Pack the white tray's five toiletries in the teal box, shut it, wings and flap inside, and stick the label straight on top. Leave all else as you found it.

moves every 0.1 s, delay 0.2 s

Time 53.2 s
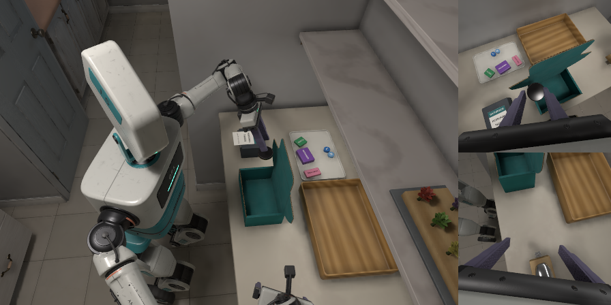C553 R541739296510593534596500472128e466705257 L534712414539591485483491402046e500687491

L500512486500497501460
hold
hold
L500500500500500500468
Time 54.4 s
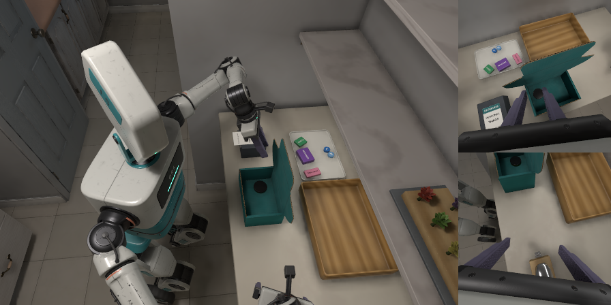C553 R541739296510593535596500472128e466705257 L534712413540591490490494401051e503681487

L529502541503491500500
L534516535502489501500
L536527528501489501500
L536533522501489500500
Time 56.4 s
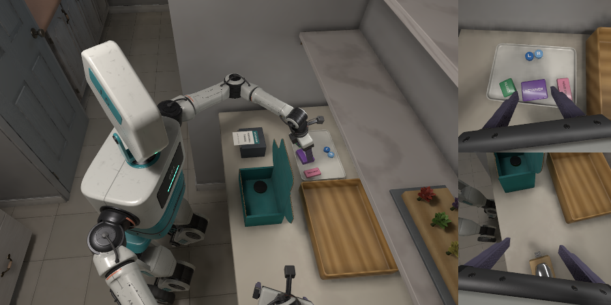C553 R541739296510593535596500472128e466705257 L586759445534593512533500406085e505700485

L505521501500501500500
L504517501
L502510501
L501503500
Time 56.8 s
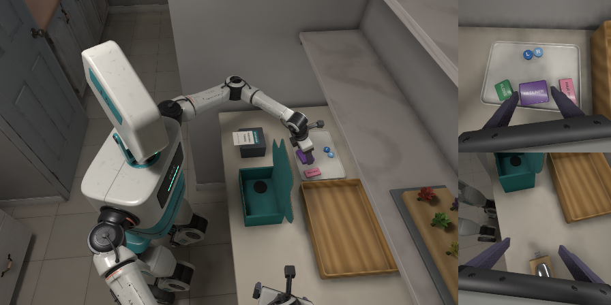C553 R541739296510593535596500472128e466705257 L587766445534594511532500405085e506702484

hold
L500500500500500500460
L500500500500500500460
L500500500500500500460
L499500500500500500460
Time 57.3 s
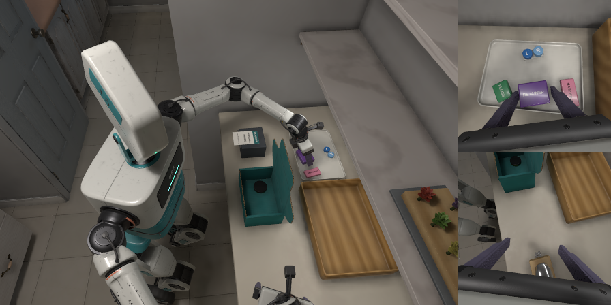C553 R541739296510593535596500472128e466705257 L588768446534593511532500405085e506703484

L500500500500500500490
L500500500500500500490
L500500500500500500490
hold
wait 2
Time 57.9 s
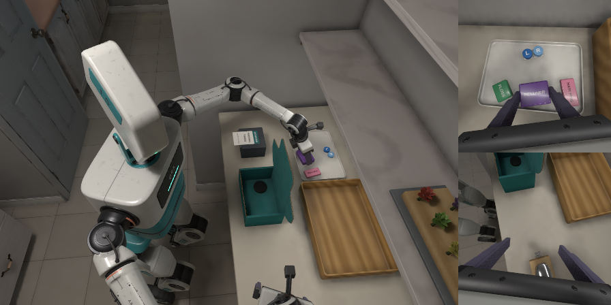C553 R541739296510593535596500472128e466705257 L588768446534593511532500405074e506703484

hold
L498488499
L494475498
L486465498
L478460498500501500500
L473456497499502500500
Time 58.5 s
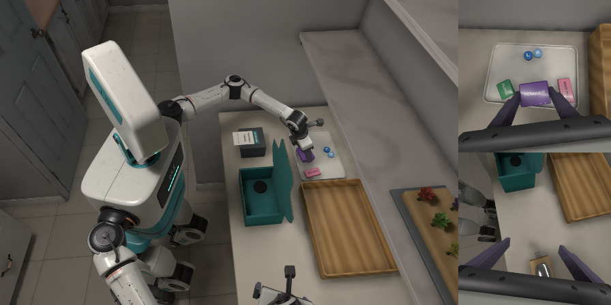C553 R541739296510593535596500472128e466705257 L586761445534593511532500405074e505702485

L470456497499503501500
L468457497499503501500
L467458497499503500500
L466458496499503500500
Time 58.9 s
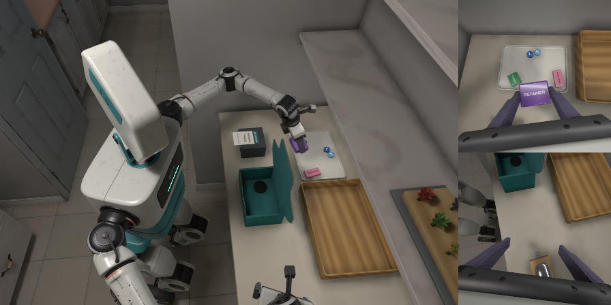C553 R541739296510593535596500472128e466705257 L574742444535593509528499404074e500696491

L465459495499504500500e491485507
L464462493499504500500e490485508
L462465491499505500500
R500500500 L459471484499506500500
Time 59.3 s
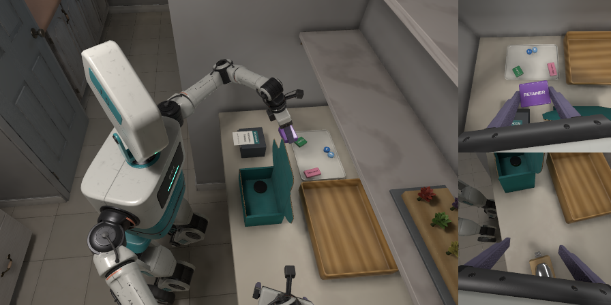C553 R541739296510593535596500472128e466705257 L559723442537593506523497403074e495690495

L459480476499506500500
L463496467499506500500
L470511460500506500500e512489488
L477521457e518490482
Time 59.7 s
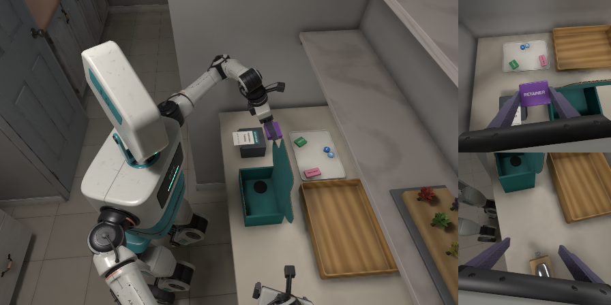C553 R541739296510593535596500472128e466705257 L541712433539592501515495401074e494685496

L482526456500502501500e525496473
L487530455500502502500e528499467
L490531456501502501500e526494464
L492531456501501501500e525494461
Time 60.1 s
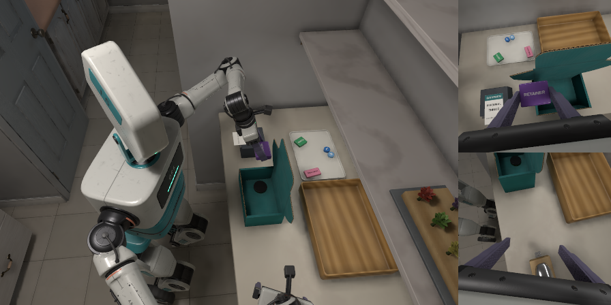C553 R541739296510593534596500472128e466705257 L532722414539592500510496401074e502682488

L493530457500500501500
L494530458500499501500
L495528461501499501500
L496522469501499501500
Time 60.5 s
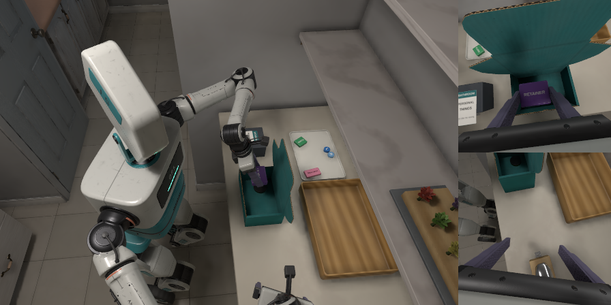C553 R541739296510593534596500471128e466705257 L529734397537593502509498400074e514681470

L498516479500500501500
L499508490
L499502497
hold
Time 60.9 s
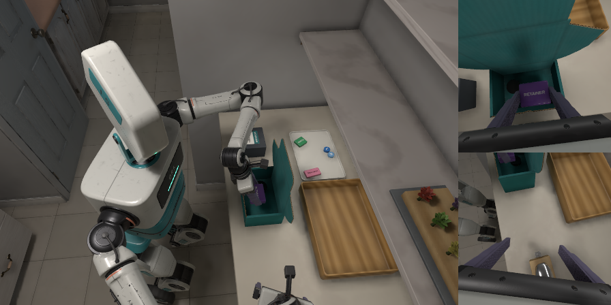C553 R541739295510593534596500471128e466705257 L528744383536593504511500401074e521685454

L500500500
L501502500
L500509500
L500518500
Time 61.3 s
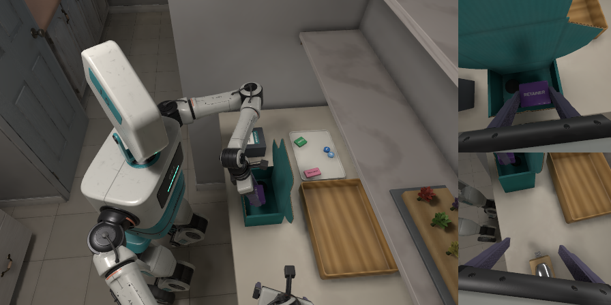C553 R541739296510593535596500472128e466705257 L527745382536593503510500401074e521685453

L500529500
L500536500
L500534500e501516500
L500529500e501511499
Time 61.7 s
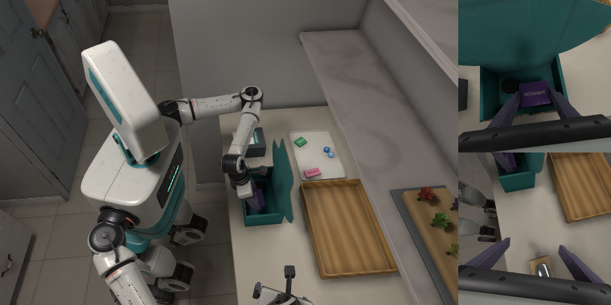C553 R541739296510593535596500472128e466705257 L527755382536593504511500401074e521689453

L500522500
L500516500500500500510
L500507500500500500508
L499502500
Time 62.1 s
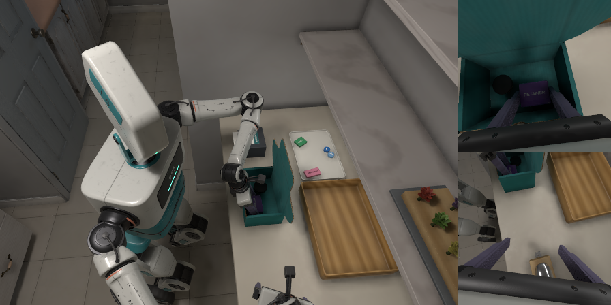C553 R541739295510593534596500471128e466705257 L528767382536593504510500401074e521696453

hold
L500500500
hold
hold
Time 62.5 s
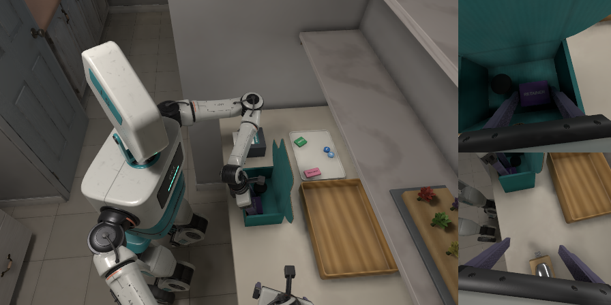C553 R541739296510593535596500472128e466705257 L527768382536593504510500401082e521697452

hold
L500488500
L500474500
L500462501
L500455504
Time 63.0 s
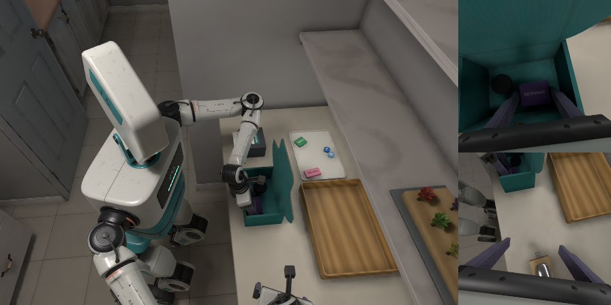C553 R541739296510593535596500472128e466705257 L528766382536593504511500401082e521696452

L499451508500499500500
L499450513500498501500e493469513
L500451520500498501500e488463522
L501454527499497500500e484469529
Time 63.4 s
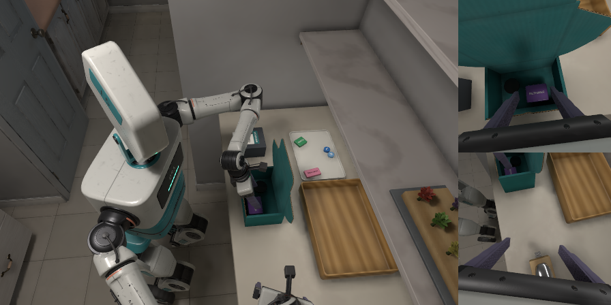C553 R541739296510593535596500472128e466705257 L527747384536593503511499401082e520686455

L501458533499496500500e480475534
L503462537499496501462e476479538
L506468541499496501500e474489541
L509474544499496501500
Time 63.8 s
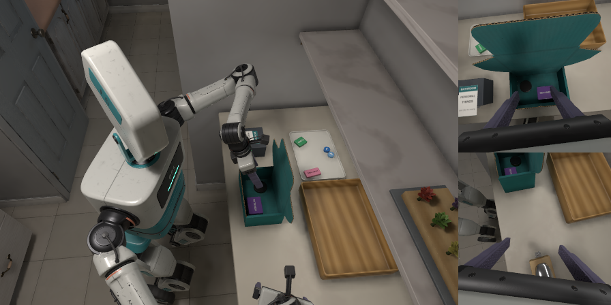C553 R541739296510593535596500472128e466705257 L527726396535593503515498401082e513672467

L513480547499496502500
L517487548499496502500
L523496547499496501500
L528505544500496501500
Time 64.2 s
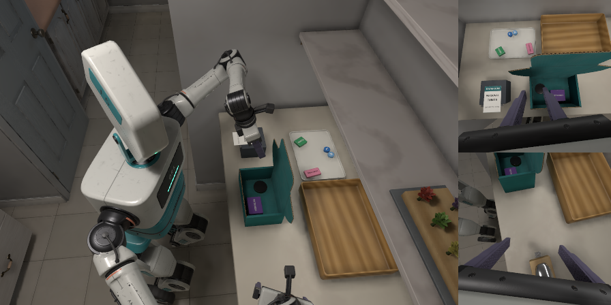C553 R541739296510593535596500472128e466705257 L531714415533594503521495402044e501672485

L533514538500497501500
L537522530500497501500
L539528521501497501500
L541532513
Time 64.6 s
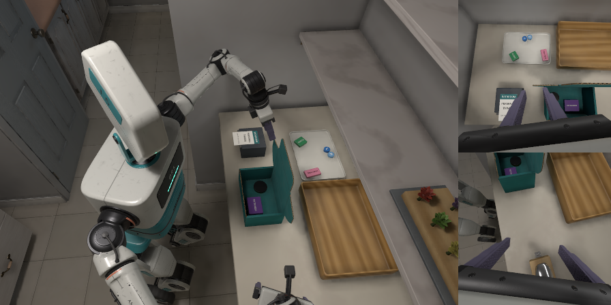C553 R541739296510593535596500472128e466705257 L542716434531595502526494404044e492680496

L541534504501499500500e512505491
L540536497501499500500e517504486
L540536490502499500500e521505481
L539536485
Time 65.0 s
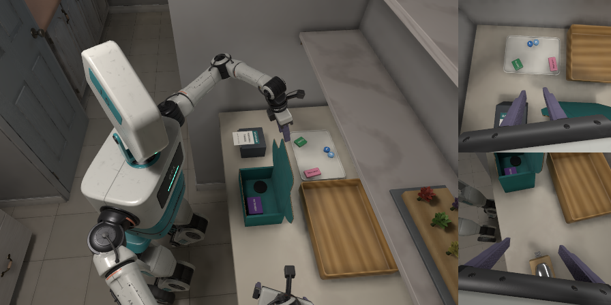C553 R541739296510593534596500471128e466705257 L558727442529596504529495404044e495684495

L537535480501500499500
L535534476501500499500
L534533473502500499500
L530531472
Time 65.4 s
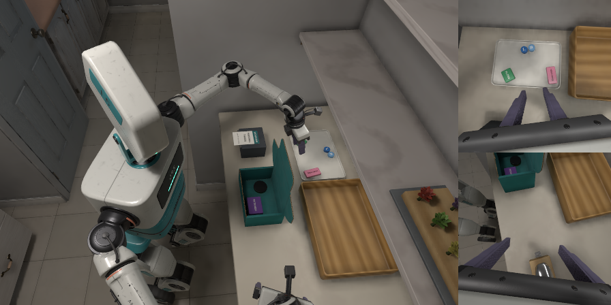C553 R541739296510593534596500471128e466705257 L577745437527596506530498405044e505687485

L522524476
L515517482501501499500
L508509489
L502503495500500499500
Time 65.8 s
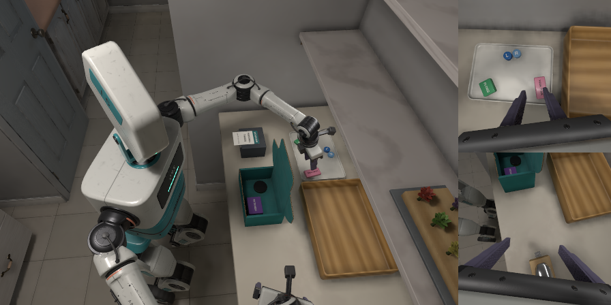C553 R541739295510593534596500471128e466705257 L590757427527596508530500405044e515691471

hold
hold
L503509500500499500500
L506518501500498500500
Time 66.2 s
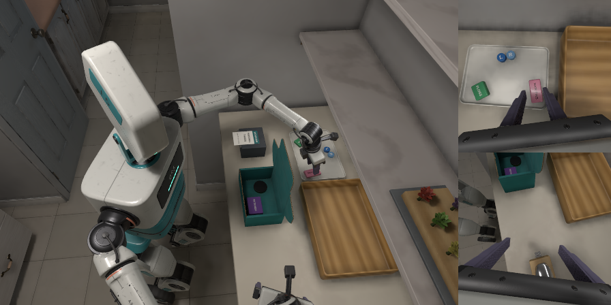C553 R541739296510593534596500472128e466705257 L592760424528596509530500405044e516692468

L505521501
L503518501
L501511501
hold
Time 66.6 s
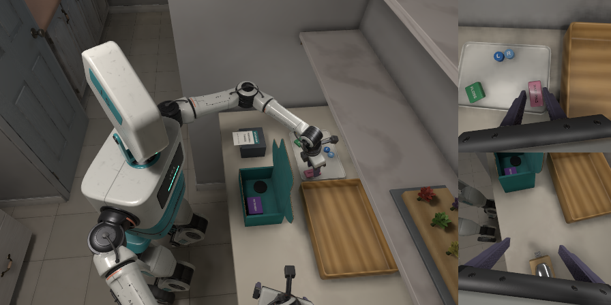C553 R541739296510593535596500472128e466705257 L593766424527596509532500405044e517695466

hold
L500500500500500500460
L500500500500500500460
L500500500500500500460
hold
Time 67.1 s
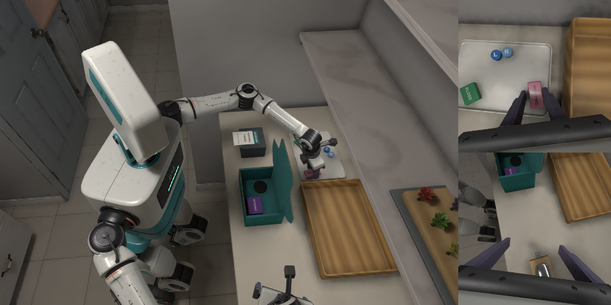C553 R541739296510593535596500472128e466705257 L594769425527596509531500405044e517696466

L500500500500500500490
L500500500500500500490
L500500500500500500490
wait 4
L498488500
L495475502
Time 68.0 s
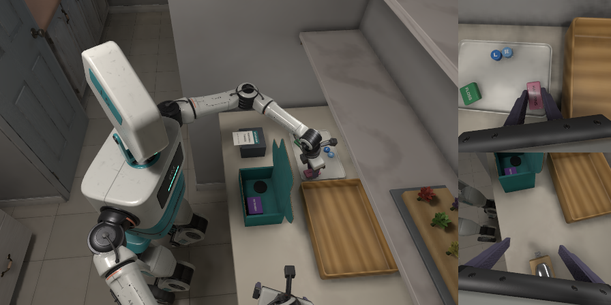C553 R541739296510593535596500472128e466705257 L594769425527596509531500405035e517696466

L485468511
L475467521501501500500
L470467526502501500500e480483534
L467466526502501501500
